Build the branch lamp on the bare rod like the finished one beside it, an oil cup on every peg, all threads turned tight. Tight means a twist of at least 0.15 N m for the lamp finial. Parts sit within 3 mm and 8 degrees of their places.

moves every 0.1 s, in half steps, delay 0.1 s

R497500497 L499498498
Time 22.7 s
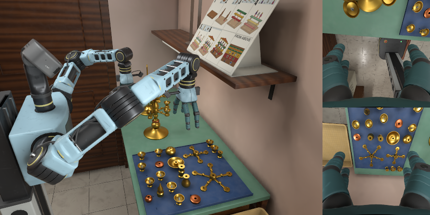C527 R523613445500600500467500594112t519434631i519566631m481566631r481434631e472573389 L454625524500600500533500406112t519566631i519434631m481434631r481566631e383584551

R497496497 L499496496
R499488496e501492504 L499488496e502488499
R499474496e501478504 L497476497e502476499
R499462496e501464504 L497460499e502460499
R497450497e501456504 L497448499e502452499
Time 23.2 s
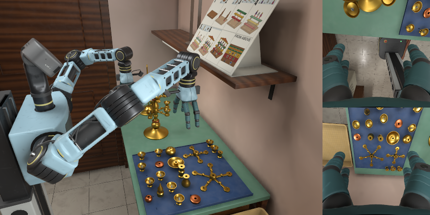C527 R523611445500600500467500594112t519434631i519566631m481566631r481434631e472572389 L454624524500600500533500406112t519566631i519434631m481434631r481566631e383582551

R497438499e501452508 L499438498e504444499
R497434499e499448509 L499434496e506442498
R499438498e500448506 L499438496e504442499
R499442496e499446504 L499440496e504442499
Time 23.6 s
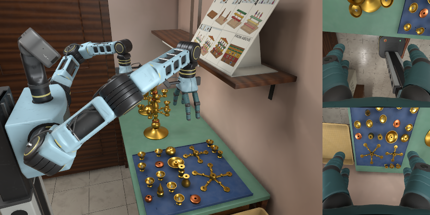C527 R523602445500600500467500594112t519434631i519566631m481566631r481434631e472563389 L454614525500600500533500406112t519566631i519434631m481434631r481566631e383574550

R499444496e501446504 L499442498e502444499
R499444496e501446504 L499442498e502444499
R497444497e501446504 L497444497e502444499
R497444497e501448504 L497444497e502444499
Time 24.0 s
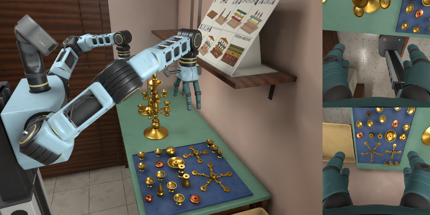C527 R523592445500600500467500594112t519434631i519566631m481566631r481434631e472553390 L454604525500600500533500406112t519566631i519434631m481434631r481566631e383564550

R497444497e501448504 L497444497e502444499
R497444497e501448504 L499444498e504444499
R499446496e501448504 L499446498e504444499
R499446496e501448504 L499446496e504444499
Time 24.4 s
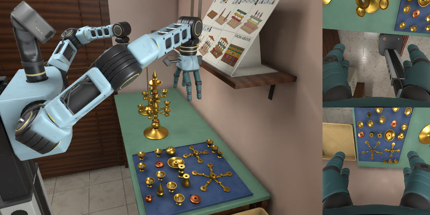C527 R523582445500600500467500594112t519434631i519566631m481566631r481434631e472544389 L453595524500600500533500406112t519566631i519434631m481434631r481566631e383555550

R499446496e501448504 L499444496e502444499
R497446497e501448504 L499444496e502446499
R497448497e501450504 L497446497e502446499
R497448497e501452504 L497448497e502448499
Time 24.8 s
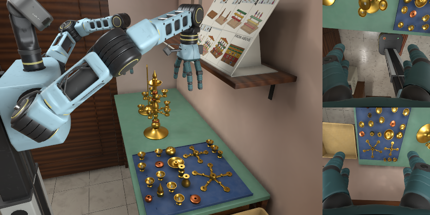C527 R523573445500600500467500594112t519434631i519566631m481566631r481434631e472535389 L454585524500600500533500406112t519566631i519434631m481434631r481566631e383545550

R497452497e503452501 L497452497e502450499
R497460497e504452499 L499460498e503452501
R499472496e504466499 L499472498e503464501
R499486496
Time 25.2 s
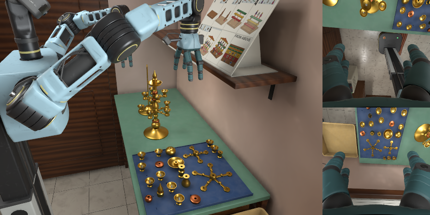C527 R523565445500600500467500594112t519434631i519566631m481566631r481434631e472526389 L454577524500600500533500406112t519566631i519434631m481434631r481566631e383537550

hold
hold
hold
hold
R497500497502500499500 L501500496501506497500
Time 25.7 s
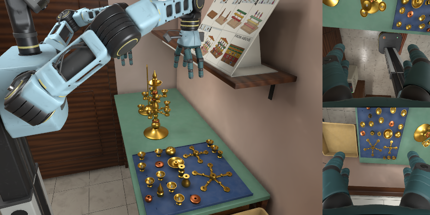C527 R523563445500600500467500594112t519434631i519566631m481566631r481434631e472523389 L454576525500600500533500406112t519566631i519434631m481434631r481566631e383534551

R497506499506500500500 L505506496503512497500
R500512500508500499500 L510512499504520494500
R501516502513500500500 L515518499506528492500
R501520504515500499500 L519522500507536489500
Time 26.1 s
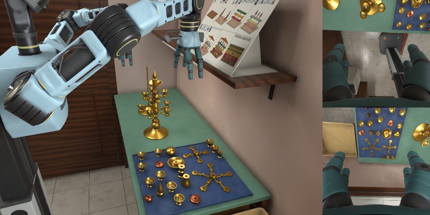C527 R523564445500600502467498594112t519434631i519566631m481566631r481434631e473523387 L455577525501600501528500404112t519566631i519434631m481434631r481566631e383534551

R502524506516500498500 L523526498509540488500
R502526506517500500500 L523526498510544488500
R502526506517500500500 L523526498510544488500
R500526506519500500500 L521524499510546486500
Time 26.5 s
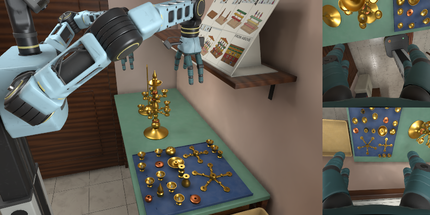C527 R524568447501599511467490594112t519434631i519566631m481566631r481434631e474524382 L459581525508600504506504400112t519566631i519434631m481434631r481566631e384536552

R500526506519500500500 L521524499508544487500
R500526506519500500500 L519524500508544487500e495510504
R500526506519500500500 L519524500508544487500
R502526506518500498500 L519522500508544487500
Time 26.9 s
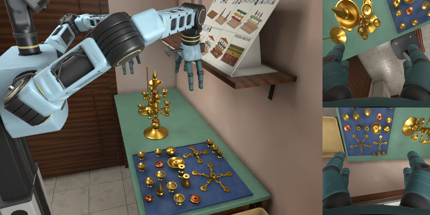C527 R524573449501598521467480592112t519434631i519566631m481566631r481434631e475526377 L463586525517598506480509403112t519566631i519434631m481434631r481566631e384539553

R502526506518500498500 L518520498510546486500
R503528508517500500500 L516520498510544486500
R503528508517500500500 L516518496510544486500
R503526508519500500500 L514518497508544487500
